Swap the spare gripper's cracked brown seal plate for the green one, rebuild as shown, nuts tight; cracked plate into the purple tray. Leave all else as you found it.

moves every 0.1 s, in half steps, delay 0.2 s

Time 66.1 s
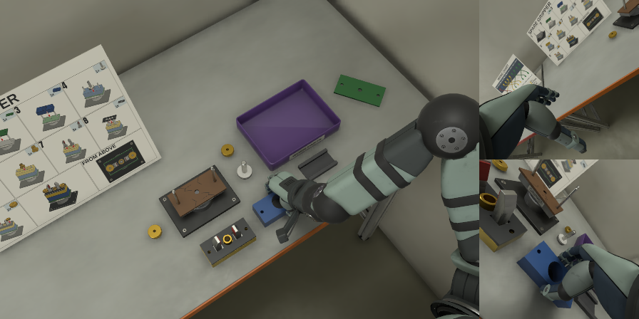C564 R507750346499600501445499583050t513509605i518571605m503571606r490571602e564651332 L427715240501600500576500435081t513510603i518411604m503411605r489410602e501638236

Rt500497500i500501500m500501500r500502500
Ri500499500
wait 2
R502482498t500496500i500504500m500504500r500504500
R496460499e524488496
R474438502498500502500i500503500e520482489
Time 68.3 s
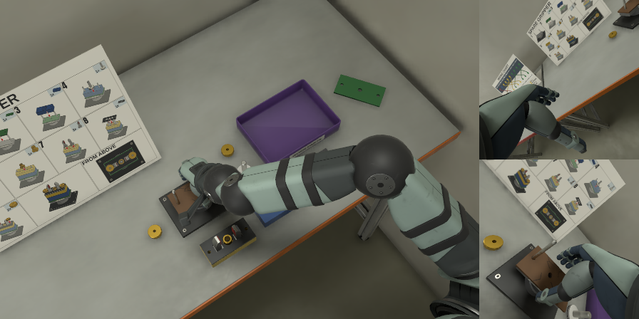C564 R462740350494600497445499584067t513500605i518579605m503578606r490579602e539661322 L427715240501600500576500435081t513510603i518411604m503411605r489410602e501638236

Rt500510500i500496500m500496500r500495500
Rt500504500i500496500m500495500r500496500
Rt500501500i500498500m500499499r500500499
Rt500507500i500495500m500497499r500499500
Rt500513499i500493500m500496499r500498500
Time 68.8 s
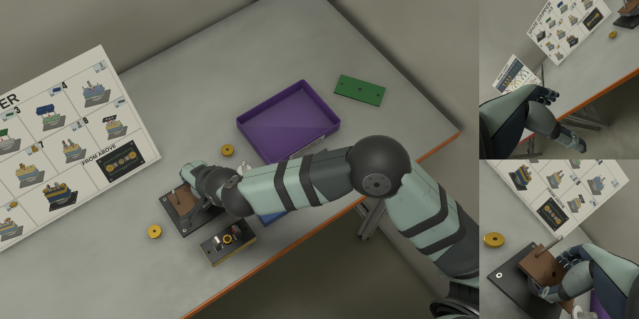C564 R461742350493600497445499583056t513505605i518573605m503573606r490573602e539661322 L427715240501600500576500435081t513510603i518411604m503411605r489410602e501638236

Rt500514499i500492500
Rt500514499i500491499m500494499
Rm500493499
Rt501514499
hold
R504496499
R504482499
R502464500
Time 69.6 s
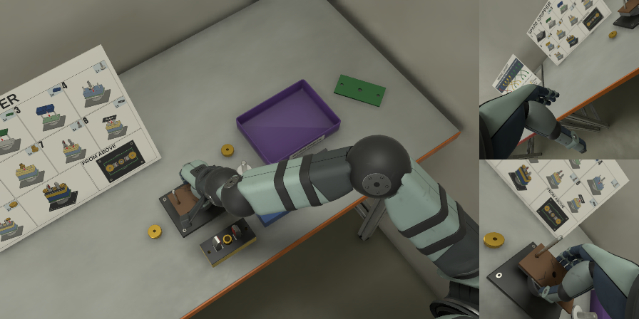C564 R461742350493600497445499583053t513506605i518572605m503572605r490573602e539661322 L427715240501600500576500435081t513510603i518411604m503411605r489410602e501638236

R502446500
R502434500
R502432500
R506432501
R521436517500504500500
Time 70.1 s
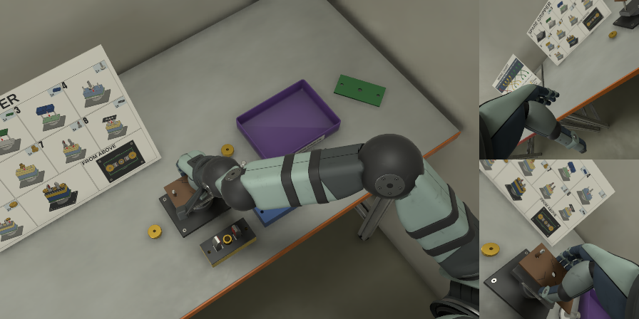C564 R461728350493600497445499584053t513506605i518572605m503572605r490573602e543655319 L427715240501600500576500435081t513510603i518411604m503411605r489410602e501638236

R540444536502512498500
R566470556502520498500
R585496574502524498500
R592510581501524496500e543498542
R587516577499524496500
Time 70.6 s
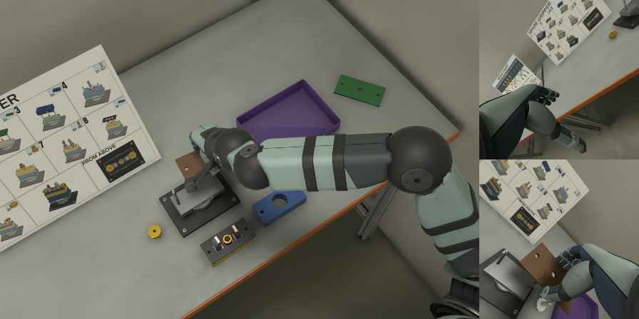C564 R474717361494600498456499590053t513506605i518572605m503572605r489572602e552650322 L427715240501600500576500435081t513510603i518411604m503411605r489410602e501638236

R585530574501524496500
R584542572501524496500
R584550570502524498500
R582552570502524498500
R577548567502522498500
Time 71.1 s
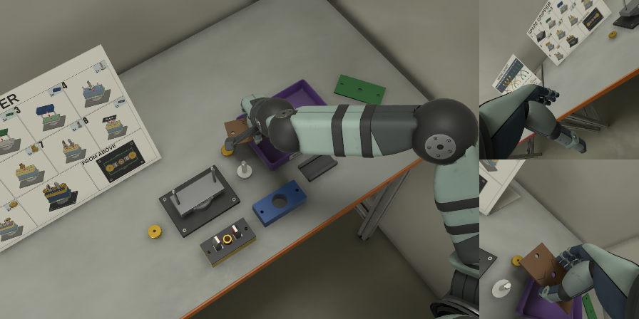C564 R498727382497600500478500598053t513506605i518572605m503572605r489572602e562652333 L427715240501600500576500435081t513510603i518411604m503411605r489410602e501638236

R570546560501520496500t499515499m500495500r500498500
R547538539502514498500
R523532519
R509518503500502500500
hold
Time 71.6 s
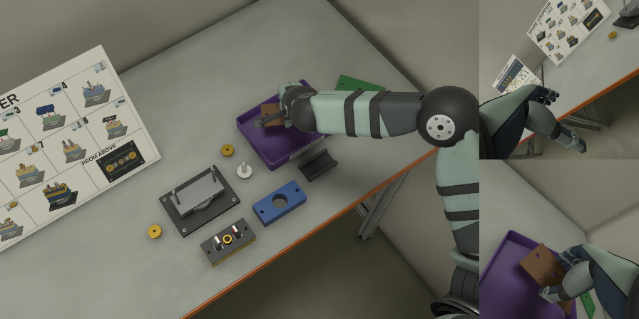C564 R512739396499600501493499600053t513506605i518572605m503572606r489572602e566657340 L427715241501600500576500435081t513510603i518411604m503411605r489410602e501638236

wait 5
R500498498
hold
R500498498
hold
hold
R502514498
R502532500
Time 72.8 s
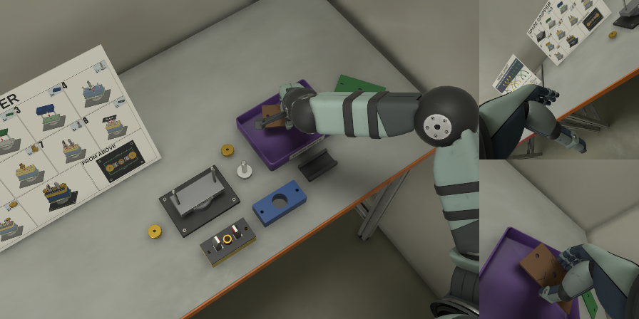C564 R512740396500600500493500600053t513506605i518572605m503572606r489572602e565658340 L427715240501600500576500435081t513510603i518411604m503411605r489410602e501638236

R504546501
R504548501
R504538499
R502524498t500511499i499494500m500496499
Rt500504500i500498500m500499500r500499500
